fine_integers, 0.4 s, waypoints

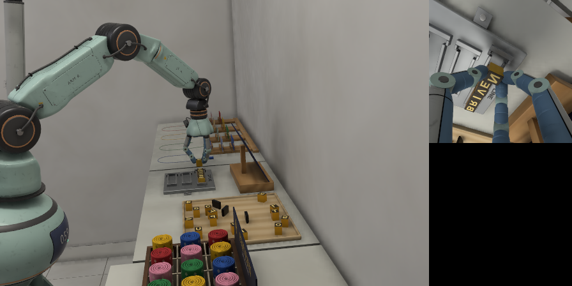R 459 398 867, 0 1 -100, 100 -1 0, 14, tips 0 -27 147, 8 6 147, -7 6 147. Base. Camera 404 -1138 1326, 6 96 -25, 99 -8 -6
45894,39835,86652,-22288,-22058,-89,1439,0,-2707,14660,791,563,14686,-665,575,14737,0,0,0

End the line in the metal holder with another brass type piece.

45923,40056,86433,-22300,-22046,-108,3,0,-1290,14079,467,-445,14299,-517,-275,14468,-4,11,0
